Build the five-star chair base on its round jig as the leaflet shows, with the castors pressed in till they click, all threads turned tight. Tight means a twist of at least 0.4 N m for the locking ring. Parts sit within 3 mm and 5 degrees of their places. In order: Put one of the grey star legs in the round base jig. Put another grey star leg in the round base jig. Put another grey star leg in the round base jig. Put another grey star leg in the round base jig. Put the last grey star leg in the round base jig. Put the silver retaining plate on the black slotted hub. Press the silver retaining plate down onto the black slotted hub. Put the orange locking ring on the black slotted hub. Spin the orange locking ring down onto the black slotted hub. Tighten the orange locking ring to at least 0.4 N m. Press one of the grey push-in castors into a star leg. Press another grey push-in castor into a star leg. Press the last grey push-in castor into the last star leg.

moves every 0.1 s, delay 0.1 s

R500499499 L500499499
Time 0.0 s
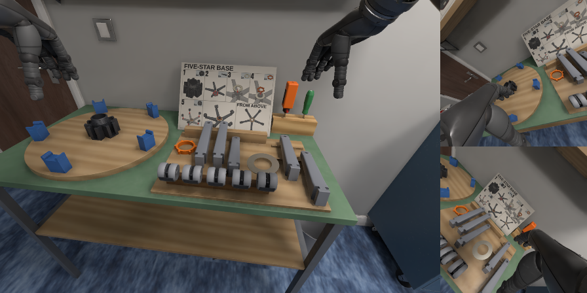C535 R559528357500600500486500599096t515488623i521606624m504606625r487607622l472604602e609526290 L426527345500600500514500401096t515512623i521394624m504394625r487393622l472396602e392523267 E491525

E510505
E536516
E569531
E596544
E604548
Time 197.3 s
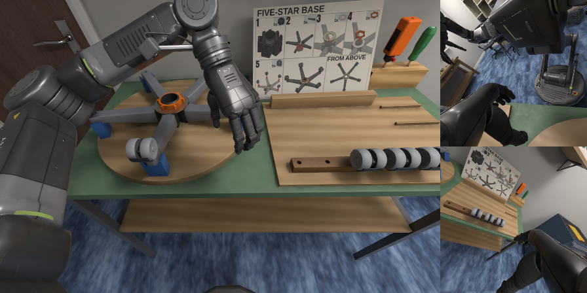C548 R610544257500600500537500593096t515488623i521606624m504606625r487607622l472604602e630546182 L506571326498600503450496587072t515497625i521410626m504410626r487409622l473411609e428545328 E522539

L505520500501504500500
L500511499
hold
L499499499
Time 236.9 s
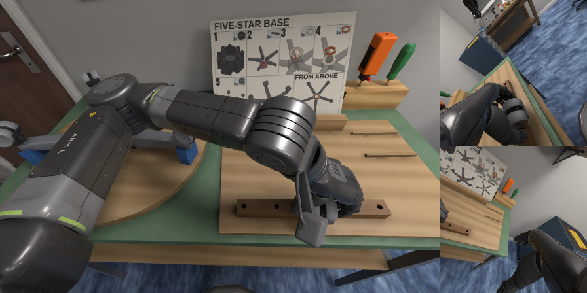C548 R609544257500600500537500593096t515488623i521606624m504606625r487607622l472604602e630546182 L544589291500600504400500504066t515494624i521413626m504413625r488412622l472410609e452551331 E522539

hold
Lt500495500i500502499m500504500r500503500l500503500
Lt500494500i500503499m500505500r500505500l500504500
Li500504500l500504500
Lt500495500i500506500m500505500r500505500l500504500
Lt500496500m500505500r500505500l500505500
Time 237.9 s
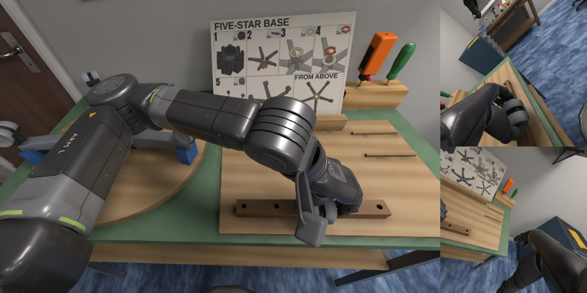C548 R609544257500600500537500593096t515488623i521606624m504606625r487607622l472604602e630546182 L544589291500600504400500504049t515486624i521423625m504422625r488423622l472421609e452552331 E522539

Lt501481497i500507499m500504499r500502499
Lt503466491i500514497m500509498r500504499
Lt503460488i500520496m500510497r500505499
hold
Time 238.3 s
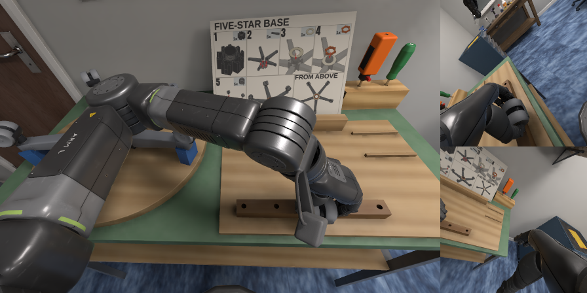C548 R609544257500600500537500593096t515488623i521606624m504606625r487607622l472604602e630546182 L544589291500600504400500504045t516482624i521422625m504422625r488423622l472424609e452552331 E522539

Lt502462488i499523495m500513497l500503500
hold
hold
Lt502461487r500506499
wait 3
L499495500
L499482499
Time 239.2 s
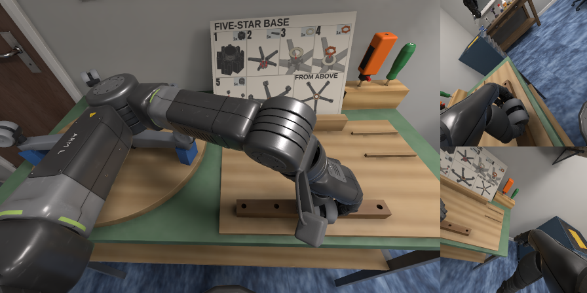C548 R609544257500600500537500593096t515488623i521606624m504606625r487607622l472604602e630546182 L544589291500600504400500504045t516483624i520423625m503423625r487424622l472427609e452551331 E522539

L499466499
L499450499
L499441500e504463496
L498436500500499500500t501461487m501512497r501506499
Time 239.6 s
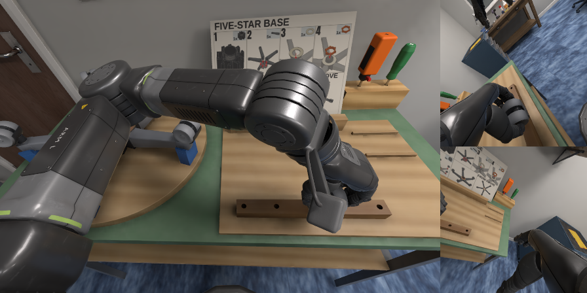C548 R609544257500600500537500593096t515488623i521606624m504606625r487607622l472604602e630546182 L544573291500600504400500504045t516483624i520423625m503423625r487424622l472427609e453542330 E522539

L494441503500496500500
L486455510500490500500
L478471518500484500500
L473486522500480500500
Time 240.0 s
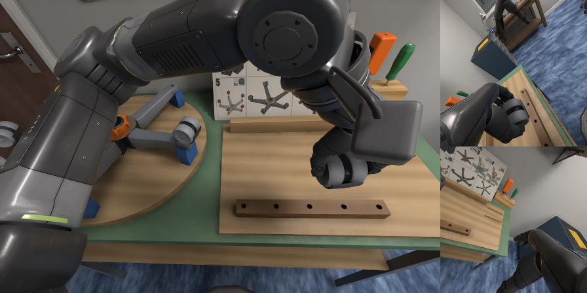C547 R609544257500600500537500593096t515488623i521606624m504606625r487607622l472604602e630546182 L540555295500600504400500493045t516483624i520423625m504423625r487424622l472427609e450531329 E522539

L471494522500479500500
L472499522500479500500t500461487
L472499523500479500500
L472499524500479500500e474496495
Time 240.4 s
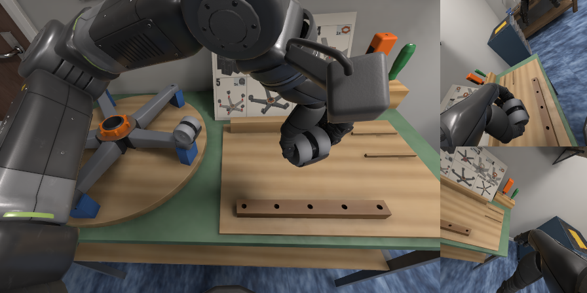C548 R609544257500600500537500593096t515488623i521606624m504606625r487607622l472604602e630546182 L530554304499600503406500465045t515483624i520423625m504423625r487423622l472427609e439530328 E522539

L472498525500479500500e473495494
L473498525500479500500e475496494
L473498526500479500500e477497494
L473499526500479500500
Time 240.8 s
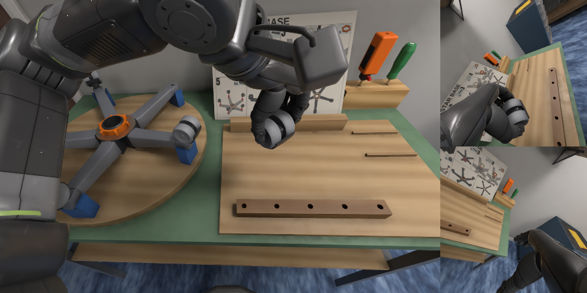C548 R609544256500600500537500593096t515488623i521606624m504606625r487607622l472604602e630546182 L520554314499600502419500441045t515483624i520423625m504423625r487423622l472427609e429528325 E522539

L473499528500478500500
L473499529500479500500
L473499530500479500500
L473498531501479500500
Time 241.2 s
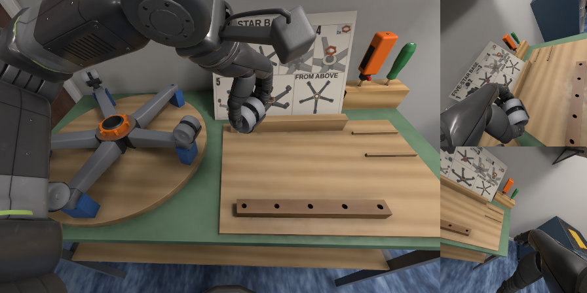C548 R609544256500600500537500593096t515488623i521606624m504606625r487607622l472604602e630546182 L511554323498600501437500423045t515483624i520423625m504423625r487423622l472427609e424528324 E522539

L474498531501479500500
L474498532500479500500
L474499532500479500500
L474499533500479500500e490499495
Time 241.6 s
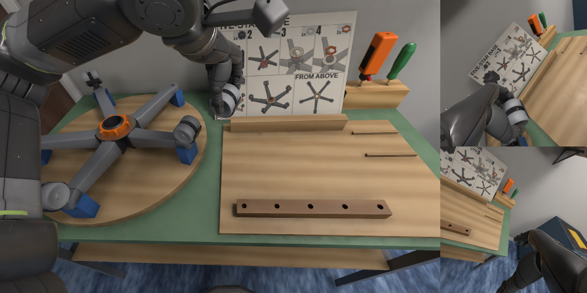C548 R610544256500600500537500593096t515488623i521606624m504606625r487607622l472604602e630546182 L502554336498600501461500408045t515483624i520423625m504423625r487423622l472427609e418530322 E522539

L474499534501479500500
L475498534501479500500
L475499535500479500500
L476499536500479499500
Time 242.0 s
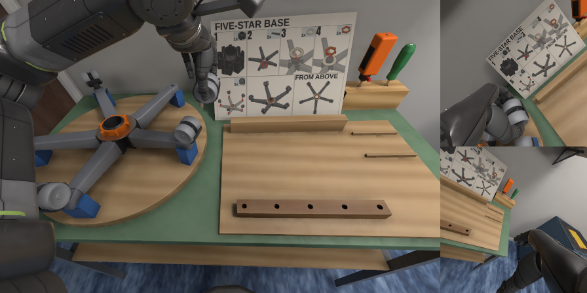C548 R610544257500600500537500593096t515488623i521606624m504606625r487607622l472604602e630546182 L491554351498600501491500400045t515483624i520423625m504423625r487423622l472427609e415530320 E522539

L475499537500479499500
L475499538501479500500
L475499539501479500500
L476499539501479500500e507498503
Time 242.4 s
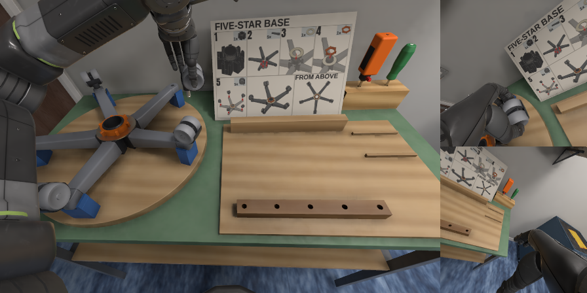C548 R610544257500600500537500593096t515488623i521606624m504606625r487607622l472604602e630546182 L483554364499600500516500401045t515483624i520423625m504423625r487423622l472427609e415531320 E522539

L476498540501479500500e509497504
L477498541501479500500e512495505
L477498541501479500500
L477498542501479500500
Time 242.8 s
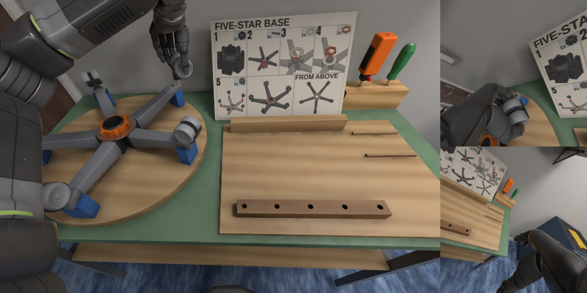C548 R610544257500600500537500593096t515488623i521606624m504606625r487607622l472604602e630546182 L473554382499600500546500411045t515483624i520423625m504423625r487423622l472427609e419530322 E522539

L477498542501479500500
L477498543501479500500
L478501542501479500500
L480511539501481500500
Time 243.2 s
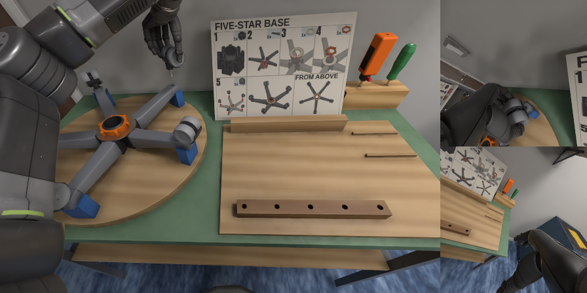C548 R610544257500600500537500593096t515488623i521606624m504606625r487607622l472604602e630546181 L465554398500600500569500427045t515483624i520423625m504423625r487423622l472427609e430529325 E522539

L484521532501485500500
L490527519501491500500
L496525507
L499515500
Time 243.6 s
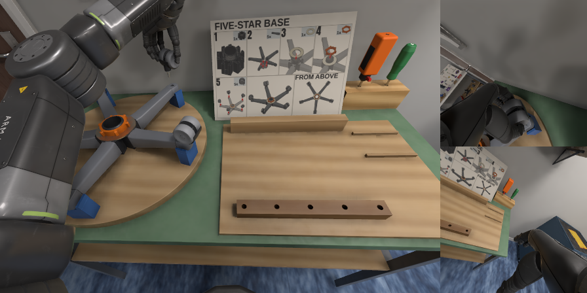C548 R609544256500600500537500593096t515488623i521606624m504606625r487607622l472604602e630546181 L460563407500600500579500438045t515483624i520423625m504423625r487423622l472427609e436533328 E522539

hold
hold
hold
L500499499
hold
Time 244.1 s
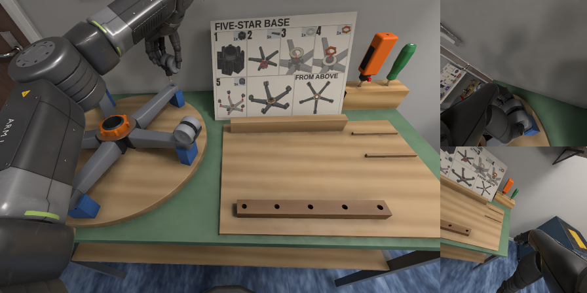C548 R610544256500600500537500593096t515488623i521606624m504606625r487607622l472604602e630546181 L461565407500600500578501438045t515483624i520423625m504423625r487423622l472427609e435534328 E522539

L499500499500501499500
L498504498500502497500e492501499
L498508498499503496500e490501498
L498511498
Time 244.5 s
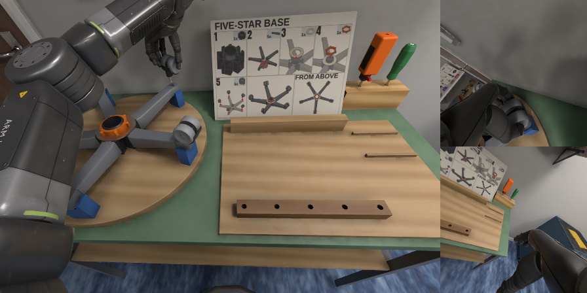C548 R609544256500600500537500593096t515488623i521606624m504606625r487607622l472604602e630546181 L460566406502600500577498436045t515483624i520423625m504423625r487423622l472427609e433534327 E522539

L499511499499501498500
L499513499
L499512499
L499511499
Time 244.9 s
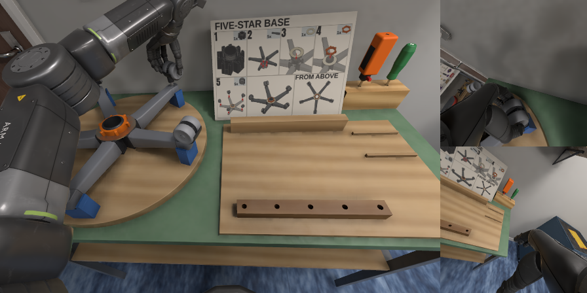C548 R609544256500600500537500593096t515488623i521606624m504606625r487607622l472604602e630546181 L460572406504600499576496436045t515483624i520423625m504423625r487423622l472427609e431537327 E522539

L499509499
L499509499
L499511499
L499514500
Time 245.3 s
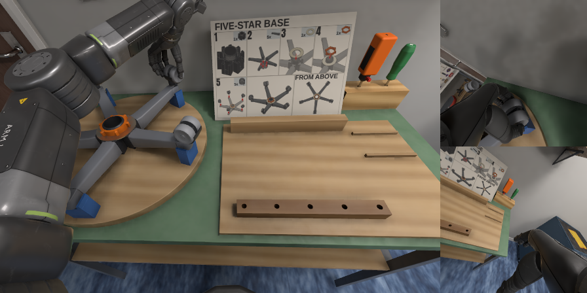C547 R610544257500600501537499593096t515488623i521606624m504606625r487607622l472604602e630546182 L460573407504600500576497436045t515483624i520423625m504423625r487423622l472427609e431538328 E522539

L499516500
L499515500499500500500t504461487r500505499
L499513499
L499506500
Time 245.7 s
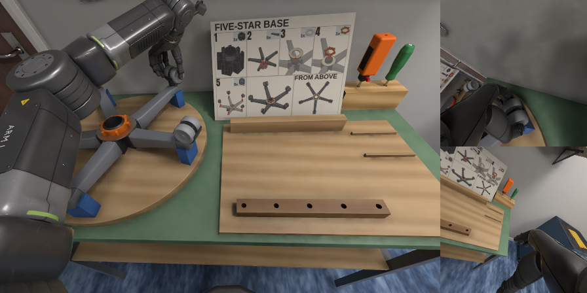C547 R609544257500600501537500593096t515488623i521606624m504606625r487607622l472604602e630547183 L460574408504600501576497435045t515482624i520423625m504423625r487423621l472427609e430539329 E522539

L499501500
L499498500
L499496500
hold
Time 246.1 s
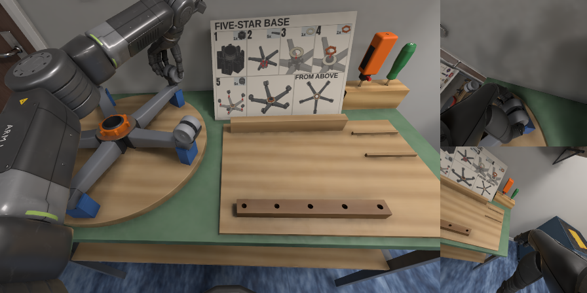C548 R609544256500600500537500593096t515488623i521606624m504606625r487607622l472604602e630546182 L460573406504600499576496436045t515483624i520423625m504423625r487423621l472427609e431538328 E522539

L500496499
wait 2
L500497499t503465490i500520496m500511498r501505499
Lt501483497i500509499m500505499r500502500
Lt500501500i500499500m501500500r500499500
Lt500501500m500499500l500499500
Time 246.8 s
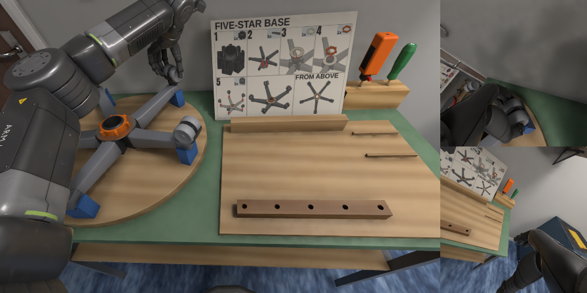C548 R609544256500600500537500593096t515488623i521606624m504606625r487607622l472604602e630546181 L460573406504600499576496436047t515484624i520422625m504422626r487422622l472427609e431538327 E522539

L500498499t500501500i500498500m500498500r500498500l500498500
Lt500501500i500498500m500498500r500498500l500496500
Lt500503500i500496500m500496500r500496500l500495500
Lt500510500i500491500m500491500r500491500l500488500
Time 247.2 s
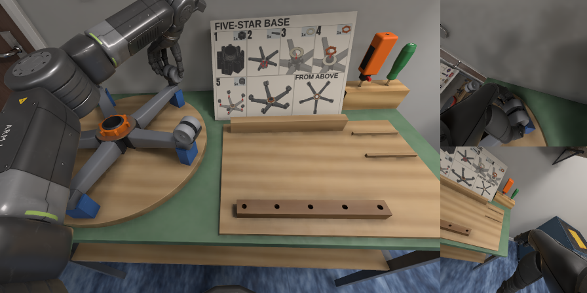C548 R609544256500600500537500593096t515488623i521606624m504606625r487607622l472604602e630546181 L460572406504600499576497436052t515486625i520419625m504419626r487420622l472423609e431538328 E522539

Lt500513500i500487500m500487500r500486500l500485499
Lt500513500i501487500m500487500r500487500l501487498
Li501493500m500493500r500493500
Lt500503500i500499500m500498500l500496498
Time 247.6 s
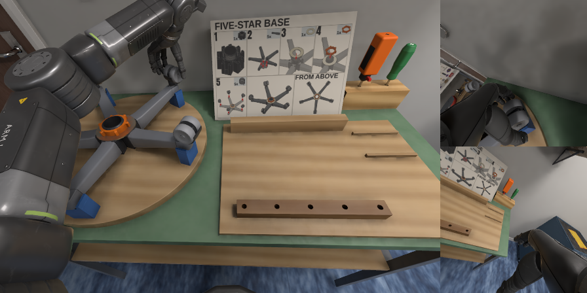C548 R609544256500600500537500593096t515488623i521606624m504606625r487607622l472604602e630546181 L460572406504600499576496436081t515501625i521404626m504405626r487405622l473407608e431538328 E522539

Li500501500
Li500501500
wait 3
L499489499
L499475499
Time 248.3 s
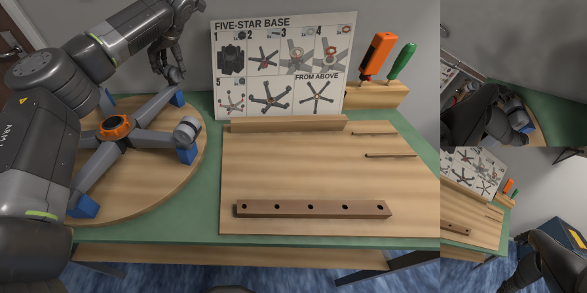C548 R609544256500600500537500593096t515488623i521606624m504606625r487607622l472604602e630546181 L460573406504600499576496436080t515501625i521405626m504405626r487405622l473408608e431538328 E522539

L502458496
L506448490e512472496
L511442483
L515443477
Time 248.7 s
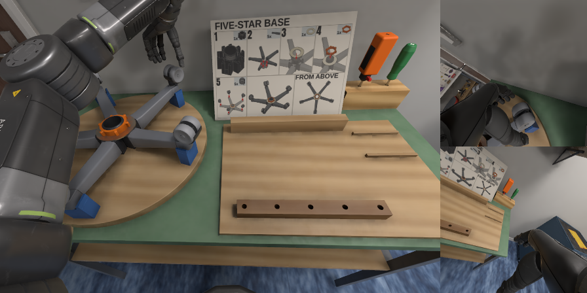C548 R609544256500600500537500593096t515488623i521606624m504606625r487607622l472604602e630546181 L462557404504600499576496436080t515501625i521406626m504405626r487405622l473408608e435528326 E522539

L518446474
L519448473
L515476477e502484493
L510514483e488494496
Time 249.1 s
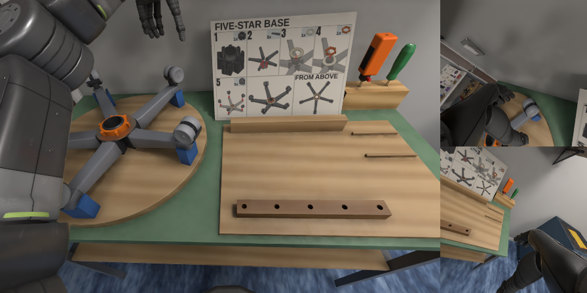C548 R610544257500600500537500593096t515488623i521606624m504606625r487607622l472604602e630546182 L469537395504600500576497436080t515501625i521406626m504405626r487405622l473408608e439519324 E522539

L503540491e480508500
L500539497e484510501
L498525499e491511503
L499510499e496505501
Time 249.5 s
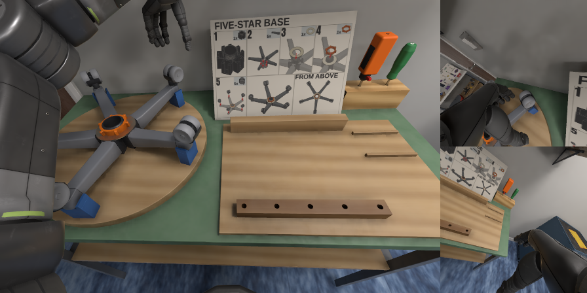C548 R610544256500600500537500593096t515488623i521606624m504606625r487607622l472604602e630546181 L471549392504600499577497436080t515501625i521406626m504405626r487405622l473408608e433522324 E522539

hold
hold
hold
hold
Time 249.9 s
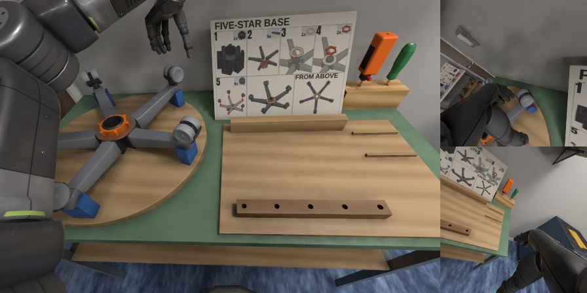C548 R609544256500600500537500593096t515488623i521606624m504606625r487607622l472604602e630546182 L471550392504600499576497436080t515501625i521406626m504405626r487405622l473408608e432523324 E522539

hold
hold
hold
hold
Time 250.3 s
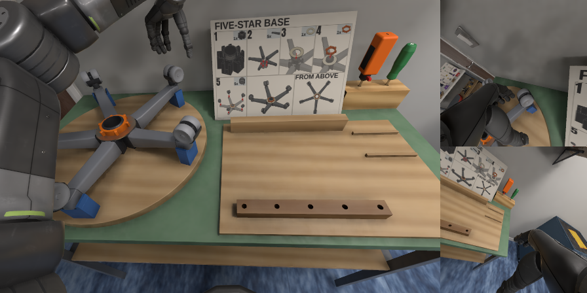C548 R609544256500600500537500593096t515488623i521606624m504606625r487607622l472604602e630546182 L471550392504600499576496436080t515501625i521406626m504405626r487405622l473408608e432523324 E522539

hold
hold
hold
hold
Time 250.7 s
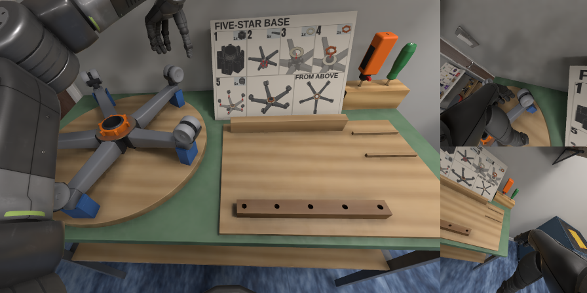C548 R609544256500600500537500593096t515488623i521606624m504606625r487607622l472604602e630546182 L471550392504600499576496436080t515501625i521406626m504405626r487405622l473408608e432523324 E522539

done
